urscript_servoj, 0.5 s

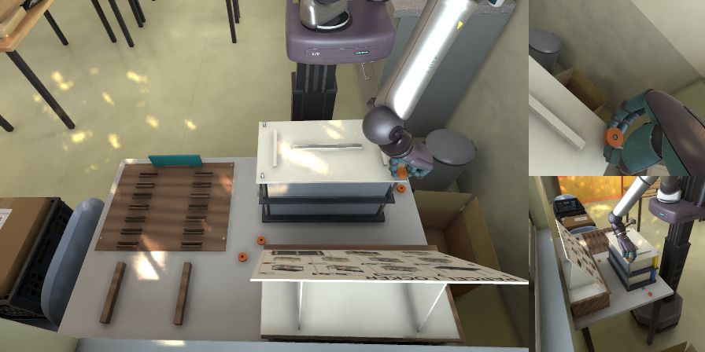R joints -44 62 -39 108 -88 -69 25, 413 188 255, -1 0 -100, -17 99 0, 20, tips 14 27 124, 24 62 125, 7 64 125, -9 40 59, -21 40 53. Torso joints 929. Base. Camera 887 -115 917, -57 -7 -82, -3 100 -6
servoj([-0.7601, 1.0848, -0.6825, 1.8865, -1.5345, -1.2017, 0.4411])
rq_move(201)
set_thumb([0.014, 0.027, 0.124])
set_index([0.024, 0.062, 0.125])
set_middle([0.007, 0.064, 0.125])
set_ring([-0.009, 0.040, 0.059])
set_little([-0.021, 0.040, 0.053])
set_torso([0.929])
set_base([0.000, 0.000, 0.0000])

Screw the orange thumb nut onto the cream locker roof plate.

servoj([-0.9639, 0.9752, -0.5808, 2.2230, -0.5253, -0.7367, 0.7392])
rq_move(242)
set_thumb([0.017, 0.049, 0.118])
set_index([0.023, 0.055, 0.123])
set_middle([0.006, 0.056, 0.122])
set_ring([-0.010, 0.041, 0.056])
set_little([-0.021, 0.041, 0.051])
